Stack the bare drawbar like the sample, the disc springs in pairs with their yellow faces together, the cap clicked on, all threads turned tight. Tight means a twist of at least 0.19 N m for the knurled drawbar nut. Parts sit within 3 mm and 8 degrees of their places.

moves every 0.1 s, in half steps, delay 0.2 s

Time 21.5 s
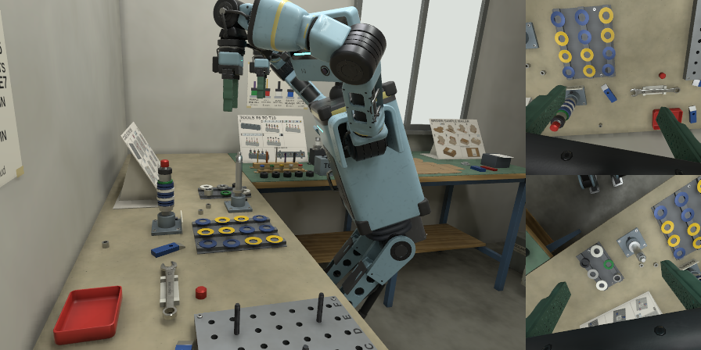C514 R497515580501600498492498400110e521483650 L480517476500600500496500400110e548484449

hold
R503492499e482514499 L503490499
R505474499501500503500e463526492 L504472500501500503500e511470504
R504458500e462522486 L504458500e515450509
R502456501e471512483 L503456499e512444512
R497468501e485502486 L498468499e505452510
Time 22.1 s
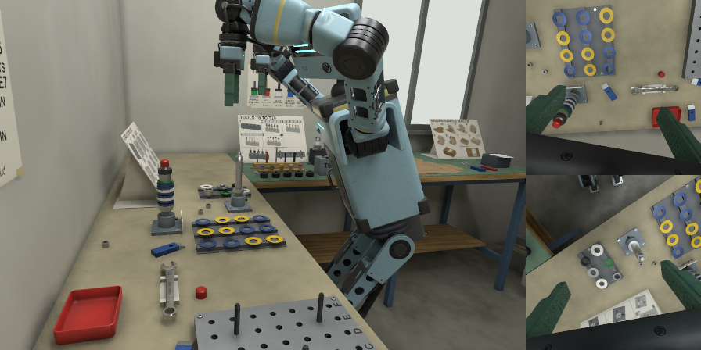C514 R498510580499600499492499400110e517486650 L481513476499600501496501400110e550482450

R494490499499500497500 L493490500499500497500e496472507
R493504500 L493508500
R495506501
hold
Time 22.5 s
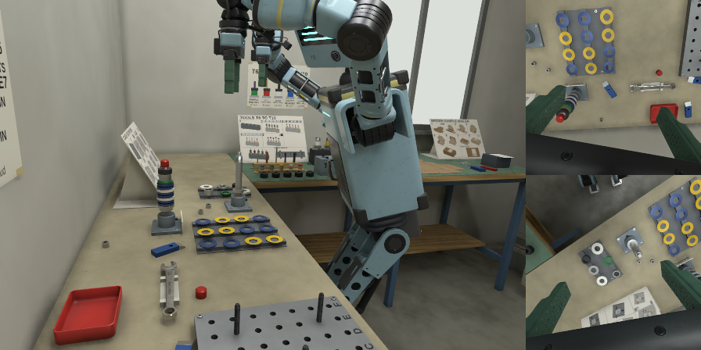C514 R498505580500600498492498400110e513486647 L480508476500600500496500400110e551472452

hold
hold
B496499504
B484498514
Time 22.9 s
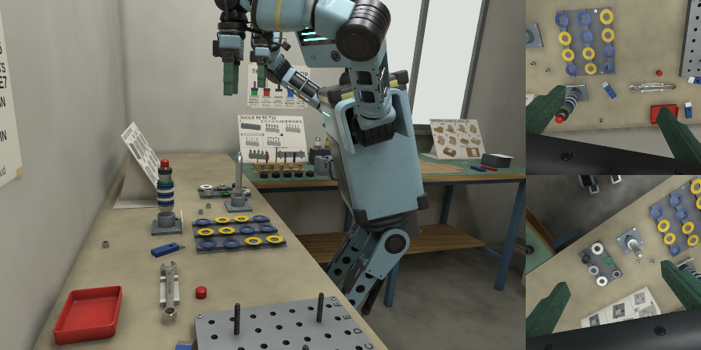C514 R497505580500600498492498400110e513487647 L480508476500600500497500400110e550472452

B468496527
B456493537
B453492540
R508498502500500500500 B458494536
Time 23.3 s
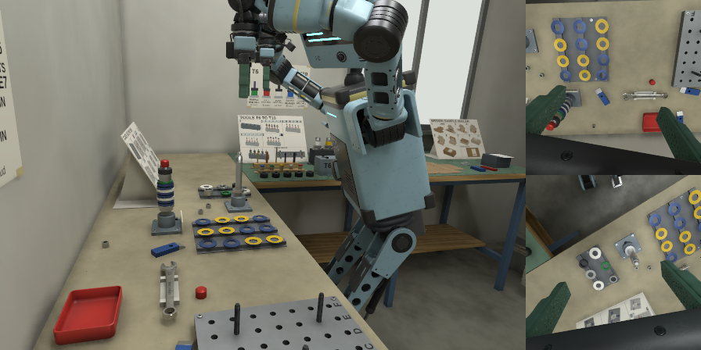C514 R504506576501600498497498400110e516487644 L493509471501600500502500400110e562472451

B470496526
B487498512
hold
hold
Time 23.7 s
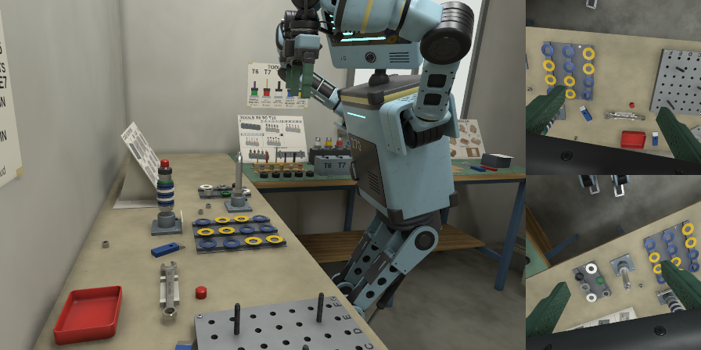C514 R523505571501600498507498400110e527487638 L521508465499600500511500401110e593472451

R496500500
hold
hold
hold
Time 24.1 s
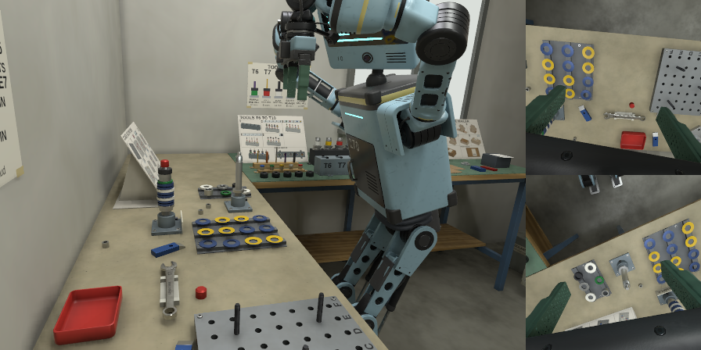C514 R521506570501600499507498400110e527487638 L519508465500600500512500401110e593472451

hold
R487514506498484503460e504494516 L498500499500500500460
R480528514496466507460e508492537 L500500500500500500460
R470544522496448511460e511492551 L502498501500500500460
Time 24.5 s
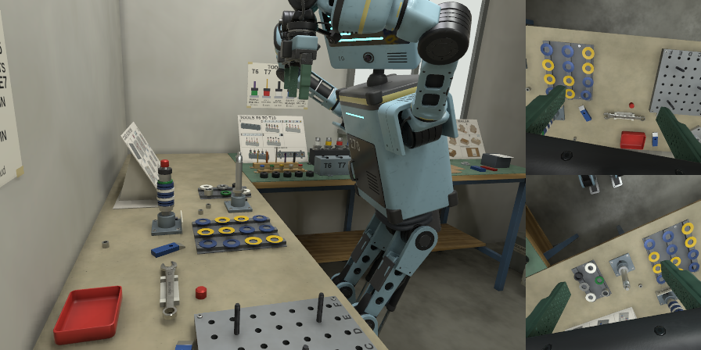C514 R521506570501600498509498400110e527487638 L520508465500600500512500401110e594472451

R460556527495434516500e511500560 L501500503500500500470
R455562529494426517500e499524560
R455560529496426519500e489544554
R455562529499426521500e486552547
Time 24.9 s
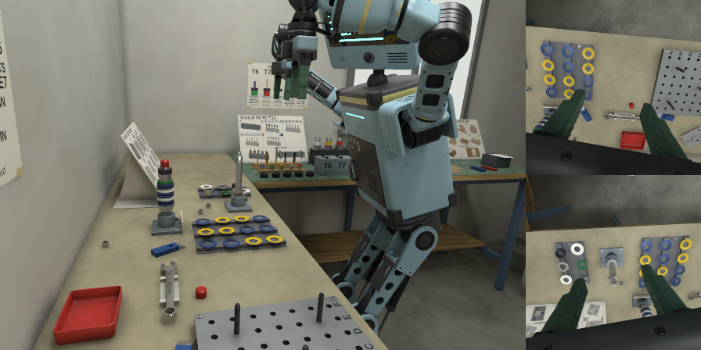C514 R515515574494600495543498410066e529486649 L520508465500600500512500401067e594472451

R455560529501426522500e490554548 Le500500500
R455562529503428523500e494552545
R455560529506428525500
R456560530508428526500
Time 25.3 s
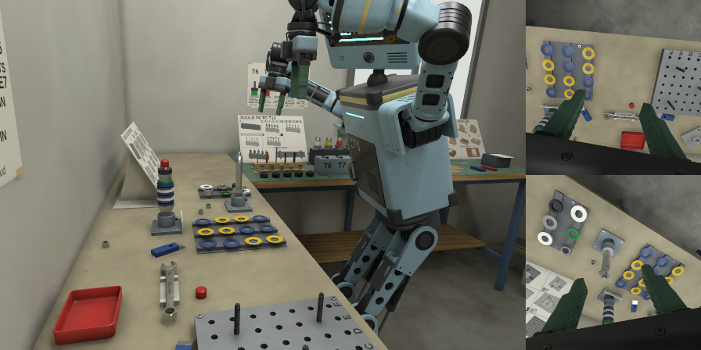C514 R505529581485598487584506447066e527497660 L520508465500600500512500401066e594472451

R457560528507428527500
R455562529509430528500
R455560529512430531500
R455560529515432530500
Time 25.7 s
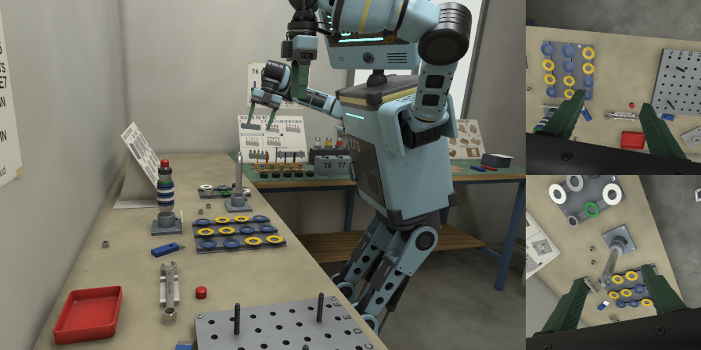C514 R494544588474594480596528505066e527508670 L520508465500600500512500401066e594472451

R455560529516432531500
R455560529517432534500
R456560530519434535500
R456560530521436536500
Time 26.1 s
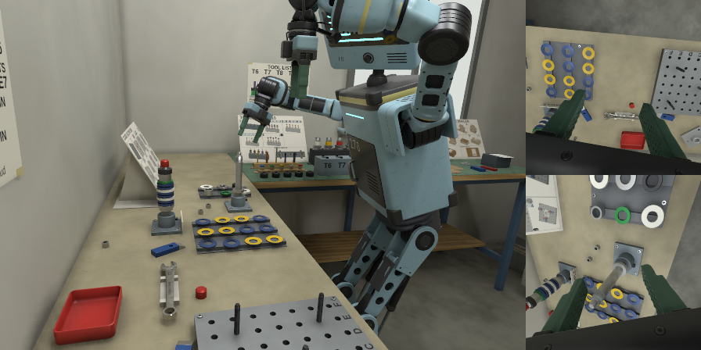C514 R484557594465590474571544555066e529519679 L520508465500600500512500401066e594472451

R456560527521436536500
R456560527524438538500e521524527
R456558530526440539500
R456558530526440539500
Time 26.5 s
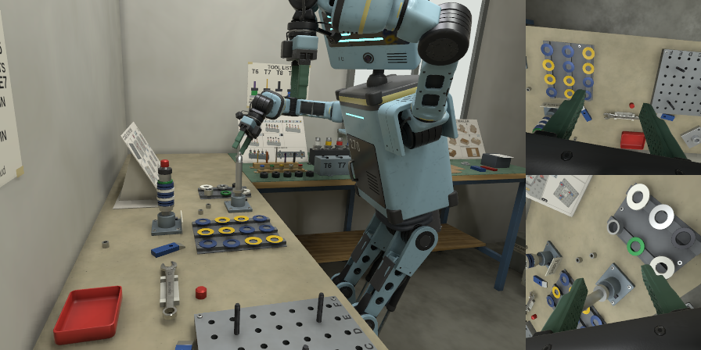C514 R474571601456584468524545586066e533528686 L520508465500600500512500401066e594472451

R456562530527442540500
R455560529528442543500
R457558528529446541500e508514507
R465546523526458534500e504502505
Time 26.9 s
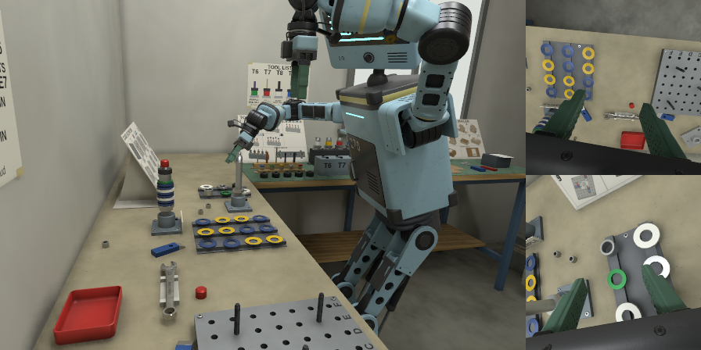C514 R465584607448577463471526592066e537533690 L520508465500600500512500401066e594472451

R476530516520470526500
R488516509511484513500
R496506502
hold
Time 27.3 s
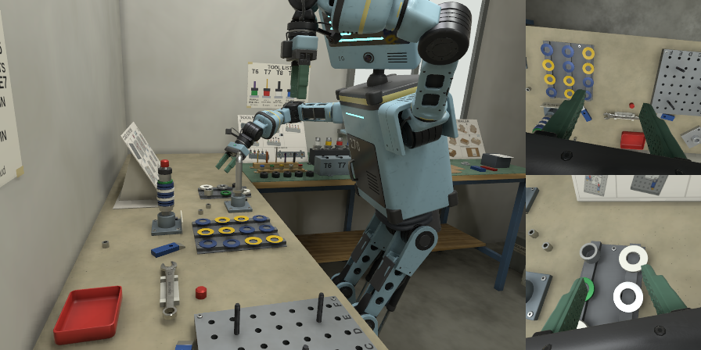C514 R458593612443571459444502583066e538535690 L520508465500600500512500401066e594472451

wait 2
L502498497
L504496493499500502500
L506496490498500503500
L510494487498502503500
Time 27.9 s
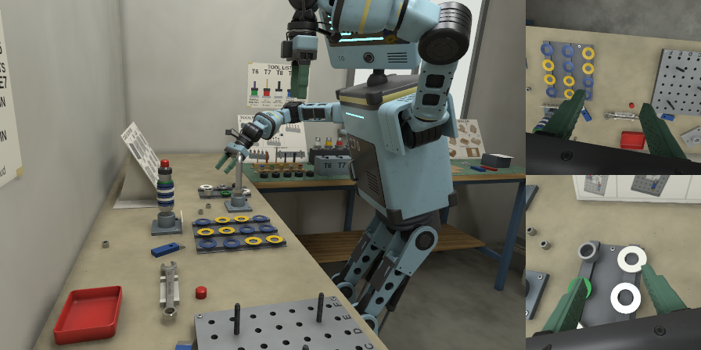C514 R458593612443571459442500581066e538535690 L520508465500600500512500401066e594472451

L512492484495502504500
L514492480495502504500e523496497
L516490477496502507500
L520488475495502509500
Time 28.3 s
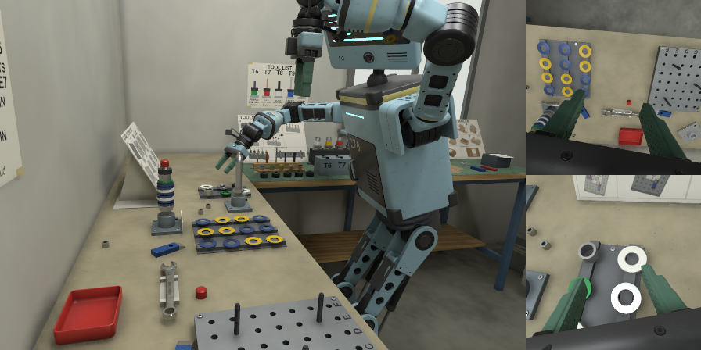C514 R458593612443571459442500581066e538535690 L522507462497600498511498401066e597472450

L522488471493504508500
L525488471493504508500e536502491
L526488469493504508500e540502491
L528488468492504509500e542508488
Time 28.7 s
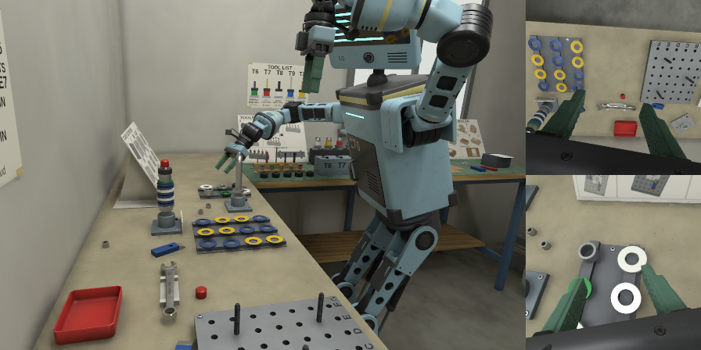C514 R458593612443571459442500581066e538535690 L526504456491599494509495401066e603473447

L530490466491506511500e543514486
L531490465491506511500e544518485
L532492466491506511500e544522485
L531494467491508511500e544524485
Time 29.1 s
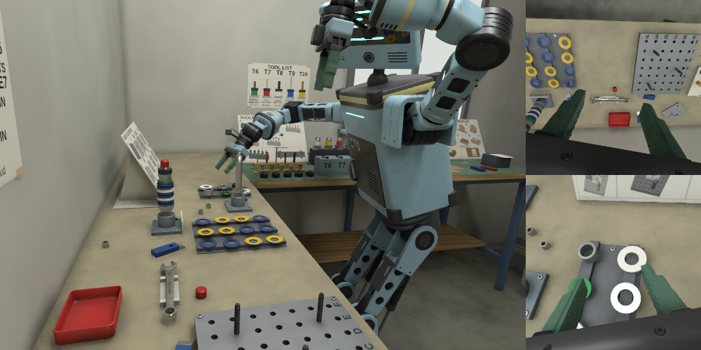C514 R458594612443571459442500581066e538535690 L533502449484598489506490401066e613475445

L530496469490510513500e543528484
L529496471488510512500e543530484
L526500472488510512500e539536481
L524502472488510512500e536540482
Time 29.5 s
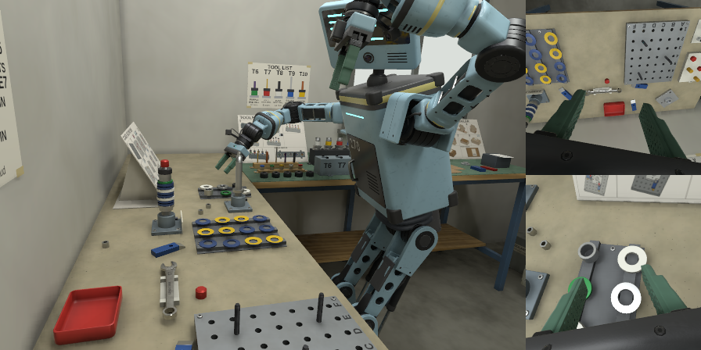C514 R458593612443571459442500581066e538535690 L539500442474595484501483401066e623481441

L520504475489512514500e534544483
L513508478489512514500e530548481
L507508481488512516500e521550480
L499510483488512516500e514554480
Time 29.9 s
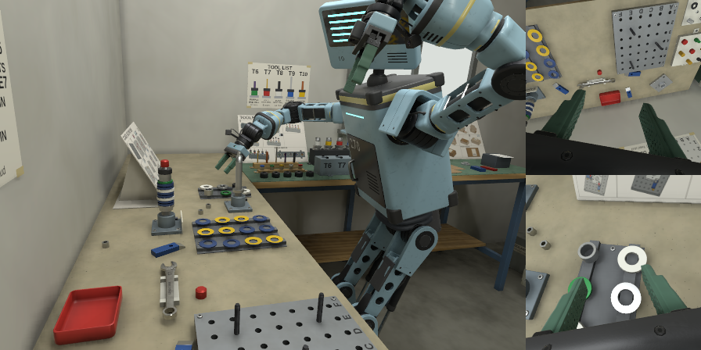C514 R458594612443571459442500581066e538535690 L545501436463590478495475403066e631490437

L489514487490512517500e507556481
L482514491489512519500e502556480
L473512498489514519500e491556480
L462512505488516521500e481556481
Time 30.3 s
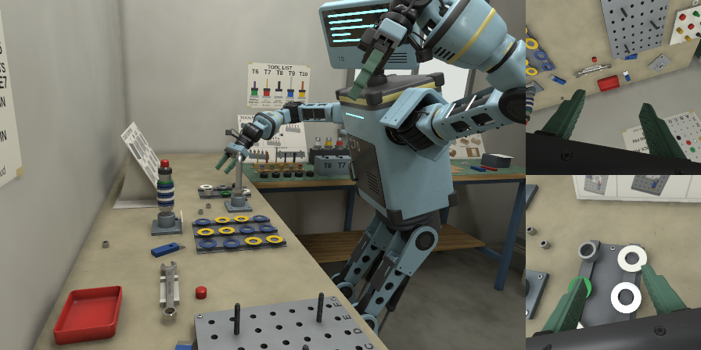C514 R458594612443571459442500581066e538535690 L545503432449582475490465407066e634502433

L452512513488518521500e471556483
L444506523485520521500e461552484
L434506535481524519500e448546485
L425504548478528517500e437542488
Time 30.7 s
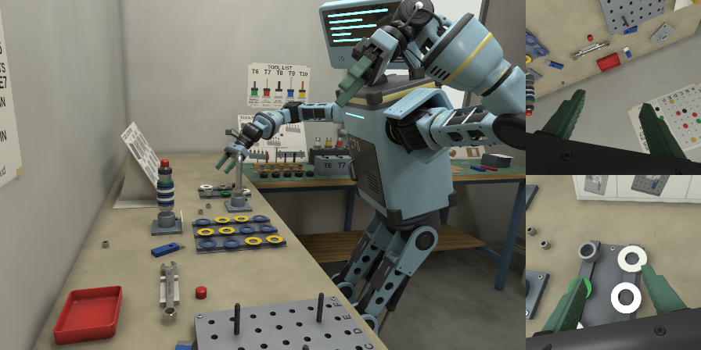C514 R458593612443571459442500581066e538535690 L537506433434571475485455412066e631514428

L415510561473534514500e428540492
L408518571468538511500e420532494
L408526580461542507500e423522500
L408542587452546499500e417516506
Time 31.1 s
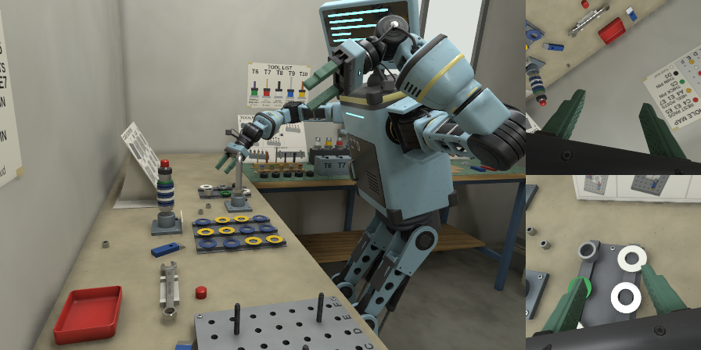C514 R458594612443571459442500582066e538535690 L520507443421558480474438425066e617524426

R499496502499500502500 L412556592446548493500e414516511
L418572593442550491500e417516518
L429586591442550488500e425520520
L444586585443548487500e431518522
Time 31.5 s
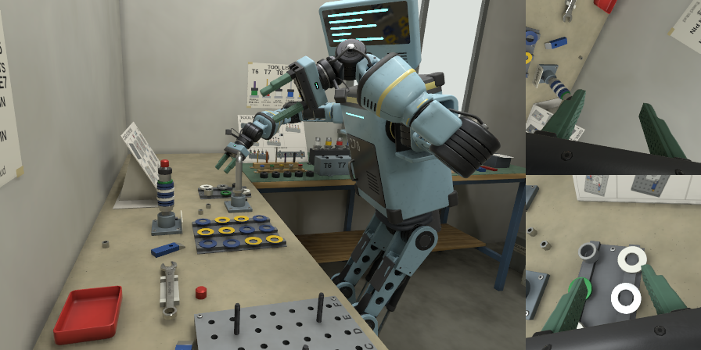C514 R458593612442571459442500582066e538535690 L500516461415552489455419463066e598528427

L454590580444546488500e436518525
L463588578446546489500e443520524
L472584574449546488500
L478584571451544489500
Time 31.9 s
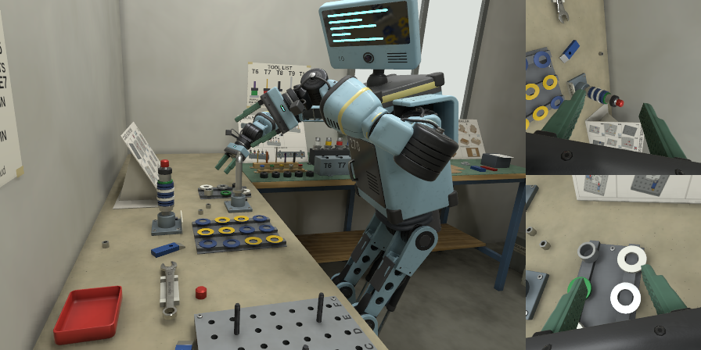C514 R458594612442571459442500581066e538535691 L487535480418557496443420519066e582532432

L483580567454542491500
L489576566457542493500
L495570562459542494500
L498566557462538493500
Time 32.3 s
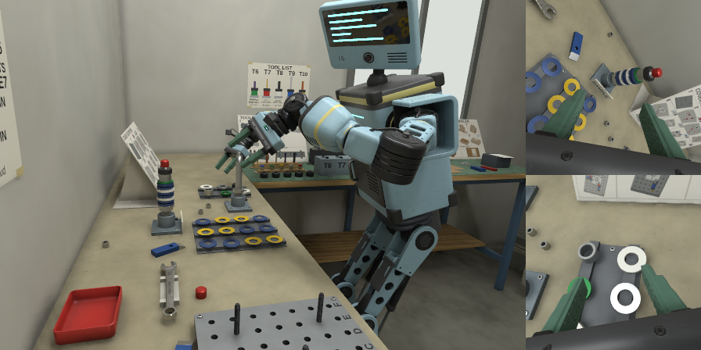C514 R458593612442571459442500582066e538535691 L481553496422563500452441565066e571537438

L500562554465536496500
L504556551467534497500
L506550548472532497500
L507546544473530498500
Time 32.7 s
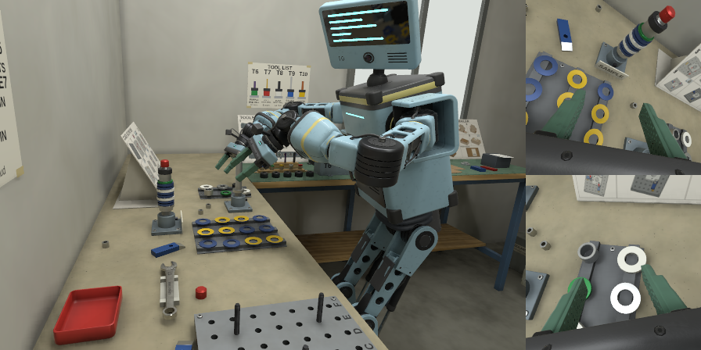C514 R458593612442571459442500582066e538535691 L480568509426567504474466590066e564541443

L506542536475528499500
L507534532479524499500
L507528527484520500500
L507526523487516499500
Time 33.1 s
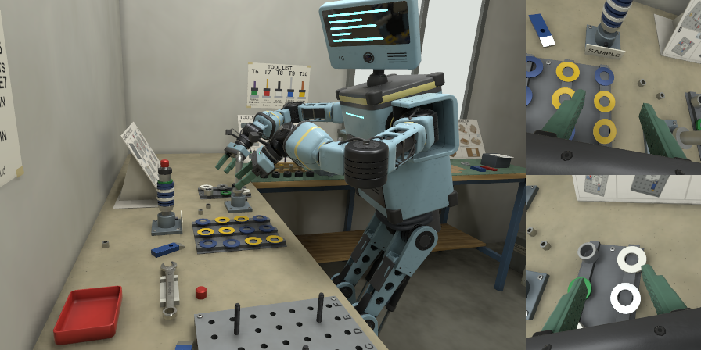C514 R458593612442571459442500582066e538535691 L481578519428569506495486599066e559543448

L506520517488512500500
L503514514491510499500
L502508508496506500500
L501504503498504499500
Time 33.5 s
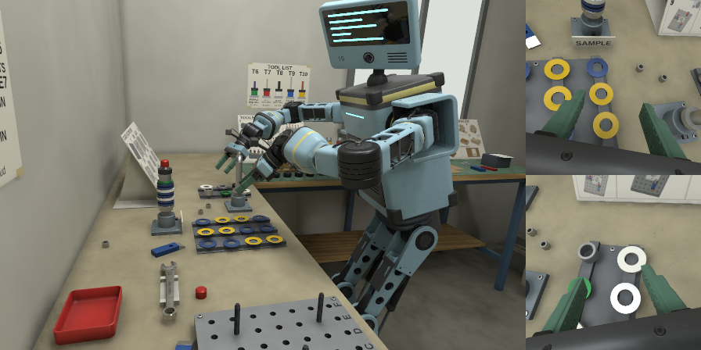C514 R458593612442571459442500582066e538535691 L483584524429570507508498600066e557545451

hold
hold
hold
R501518503
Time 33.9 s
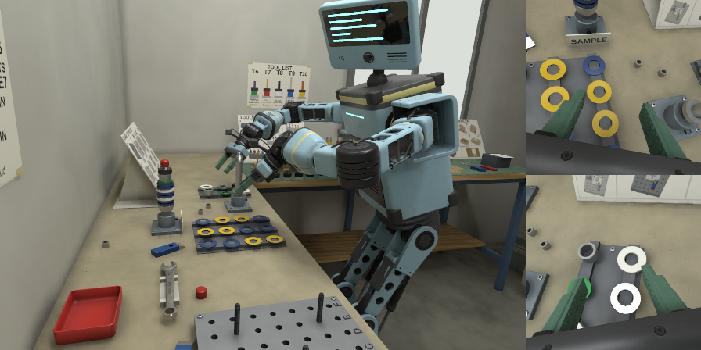C514 R458593612442571459442500581066e538535691 L483585525430571508512500599066e556545451

R500538507
R499556509
R499562509
R501556505
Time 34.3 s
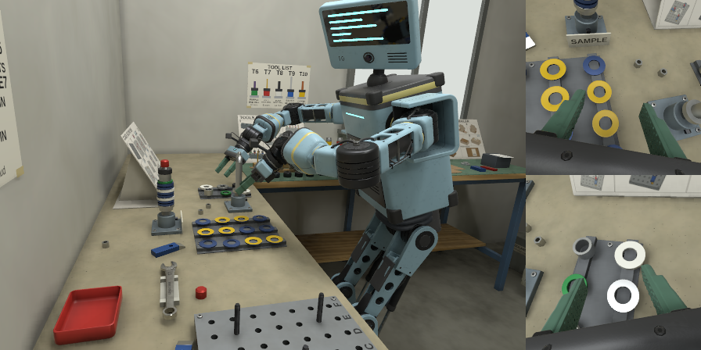C514 R458599613442571459442500582066e538537690 L483585525430571508512500599066e556545451

R502542501
R500532500
R500528500
R500516500
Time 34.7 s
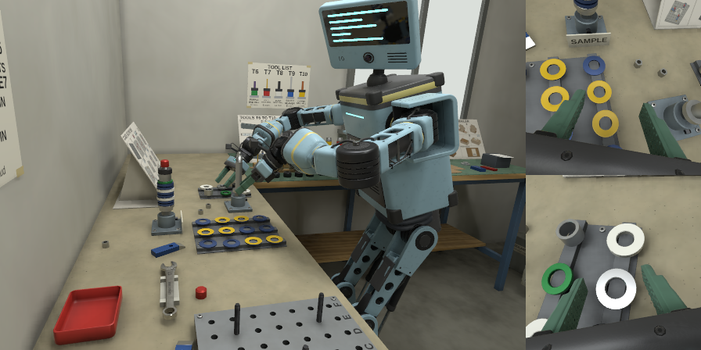C514 R458610614442571459442500581066e538543689 L483585525430571508512500599066e556545451

hold
hold
R500500500500500500469
hold
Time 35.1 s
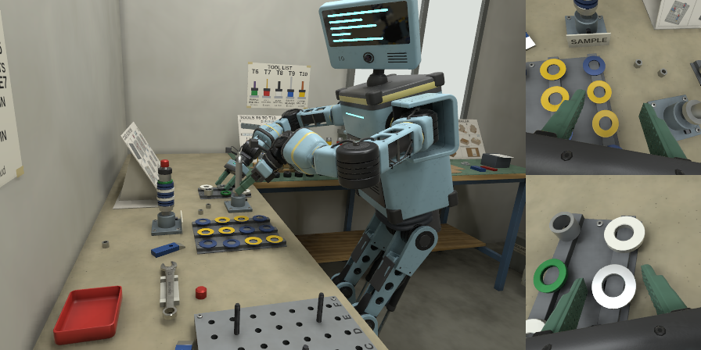C514 R458613614442571459442500581066e538545688 L483585525430571508512500599066e556545451

hold
hold
hold
hold
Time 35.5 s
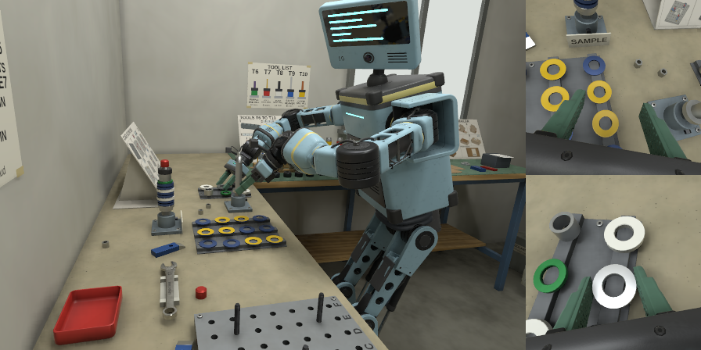C514 R458613614442571459442500581048e538545688 L483585525430571508512500599066e556545451

R501476498
R503450495
R507426481
R513416466
R520412451
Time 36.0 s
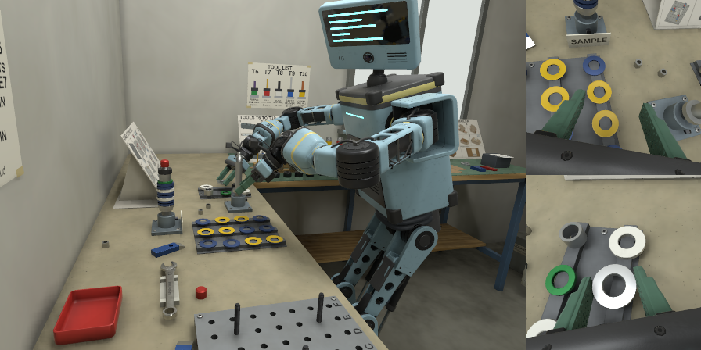C514 R458606613442571459442500582048e538542689 L483585525430571508512500599066e556545451

R524416440
R526418434e478464478
R528420433
R528420433
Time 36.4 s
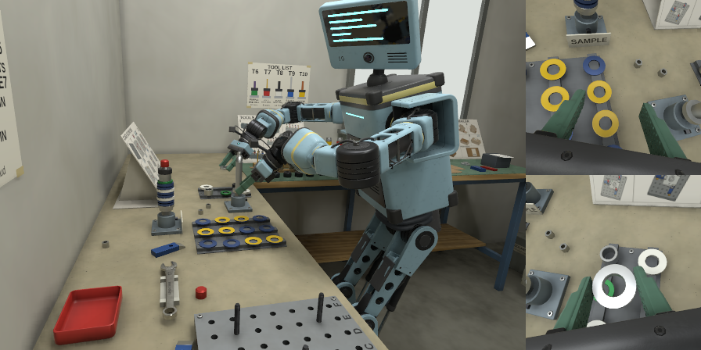C514 R463587602442571459442500582048e536535688 L483585525430571508512500599066e556545451

R527422432
R528422430
R529426429
R531442421
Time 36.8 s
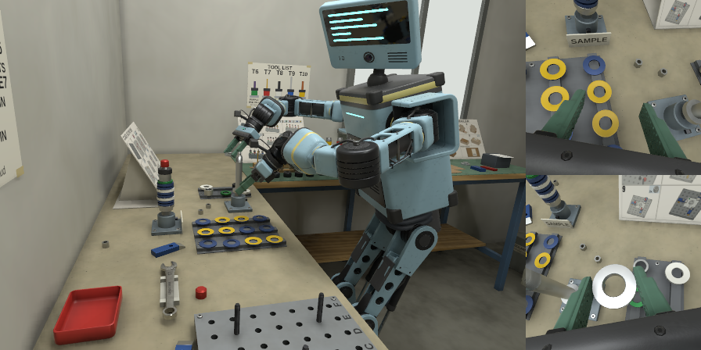C514 R469569587442570459442500582048e530528681 L483585525430571508512500599066e556544451

R533458415500498500500
R529484424e473480437
R523504442
R513508471
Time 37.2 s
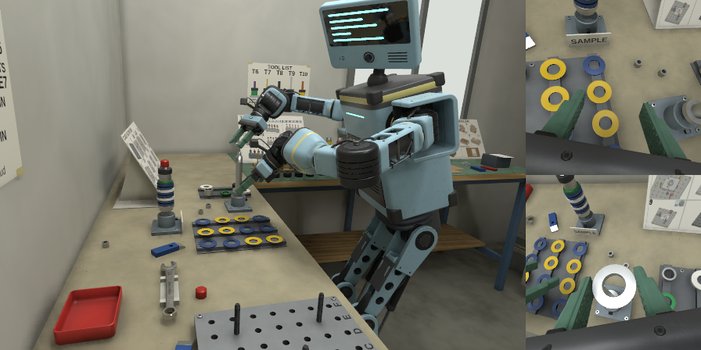C514 R475558569442571459442500581048e524521669 L483585525430571508512500599066e556544451

R505502491
hold
hold
R498526499 L502528501
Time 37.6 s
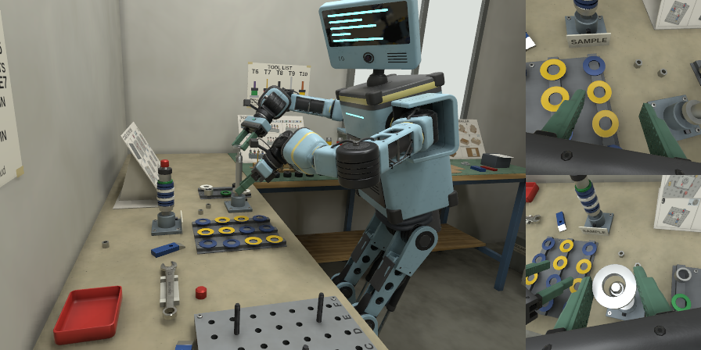C514 R478559563442570459442500581048e521520662 L483585525430571508512500599066e556545451

R497548498 L502556504
R497546498 L502576504
R498530499 L501580505499498502500
R500542500 L504578505
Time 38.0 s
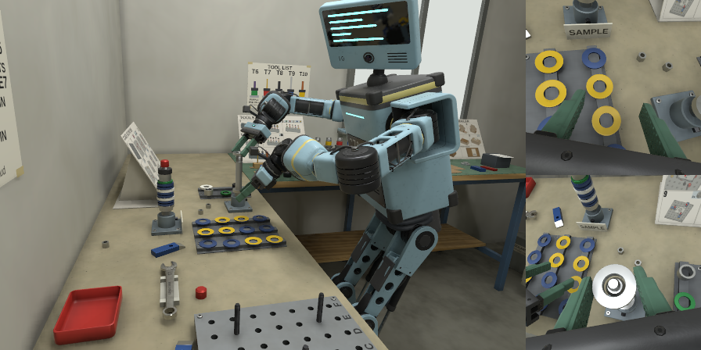C514 R478565563443571459442500581048e521523662 L483591525430571508511500599066e556548452

R500564500 L504566505
R500586500 L503548502
R500598500 L502532501
R500592500 L500516500
